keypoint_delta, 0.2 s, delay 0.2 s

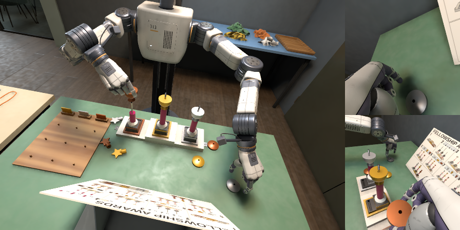R -113 394 521, 36 89 28, 60 0 -80, 31, tips 15 14 125, 15 75 125, 7 45 62, -10 42 56, -22 42 51. L 319 580 281, 0 100 -1, -38 1 93, 46, tips 15 -5 124, 15 -89 125, 6 -44 74, -10 -40 66, -22 -39 60. Base. Camera 1417, 8 69 72, 99 -12 0

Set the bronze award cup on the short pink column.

R500535500510499489492499513t501513499i501487498m500499501r500499501l501500500 L500500500499500504502500496t500500500i500500500m500501499r500500500l501500500 B500500500
